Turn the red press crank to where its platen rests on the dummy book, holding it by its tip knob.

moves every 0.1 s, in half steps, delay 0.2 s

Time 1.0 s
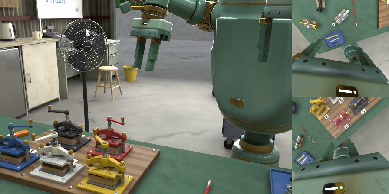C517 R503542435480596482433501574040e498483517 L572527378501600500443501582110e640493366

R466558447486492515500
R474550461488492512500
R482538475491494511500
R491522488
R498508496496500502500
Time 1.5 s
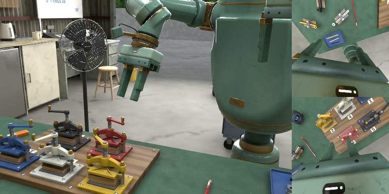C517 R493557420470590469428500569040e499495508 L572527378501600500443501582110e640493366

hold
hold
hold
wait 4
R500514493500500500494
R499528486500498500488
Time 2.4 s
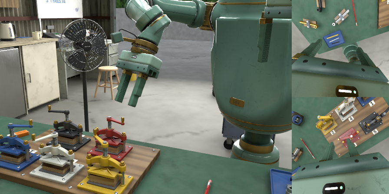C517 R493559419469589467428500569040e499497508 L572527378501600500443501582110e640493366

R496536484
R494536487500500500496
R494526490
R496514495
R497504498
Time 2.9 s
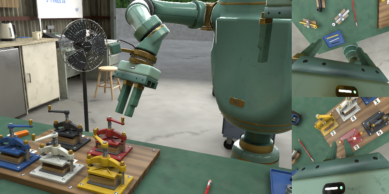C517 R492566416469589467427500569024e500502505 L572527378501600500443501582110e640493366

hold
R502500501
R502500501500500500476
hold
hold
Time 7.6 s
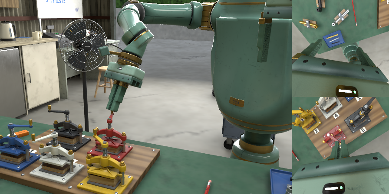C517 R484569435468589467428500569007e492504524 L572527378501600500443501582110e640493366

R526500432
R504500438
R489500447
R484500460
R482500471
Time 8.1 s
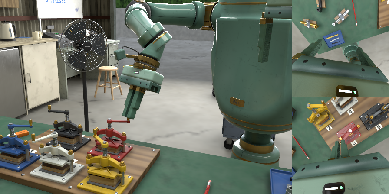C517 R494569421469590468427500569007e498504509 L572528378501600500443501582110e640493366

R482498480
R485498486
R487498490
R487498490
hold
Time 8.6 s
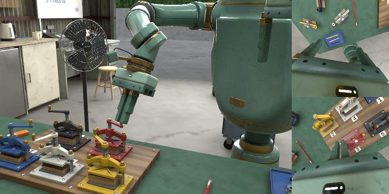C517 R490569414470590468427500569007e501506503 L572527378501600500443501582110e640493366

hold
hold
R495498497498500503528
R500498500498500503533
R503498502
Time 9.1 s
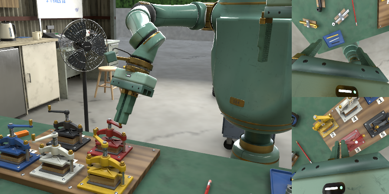C517 R490569414470590468427500569007e501506502 L573527378501600500443501582110e640493366

R504490505499500502510
R505474508
R508456510500500500510
R513436510e495466513
R515418514
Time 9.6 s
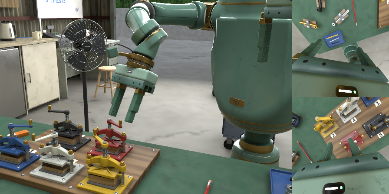C517 R490566414468589467427499569061e501504503 L572527378501600500443501582110e640493366

R514412515
R514414515
R512432512
R508452510
R504474505
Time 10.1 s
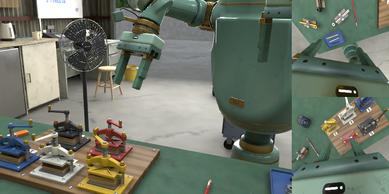C517 R494545418468589467427500569060e500492507 L572527378501600500443501582110e640493366

hold
hold
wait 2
R502500501498500499500
hold
hold
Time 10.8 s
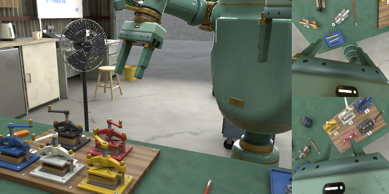C517 R495540419469589467427499569060e500488508 L572528378501600500443501582110e640493366

hold
hold
hold
hold
hold
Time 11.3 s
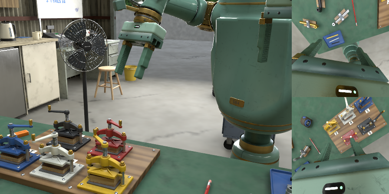C517 R495540419469589467427500569060e500488509 L572527378501600500443501582110e640493366

hold
hold
hold
hold
hold
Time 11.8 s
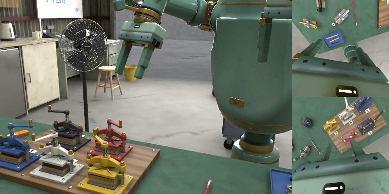C517 R495540419469589467427500569060e500488509 L572527378501600500443501582110e640493366

done
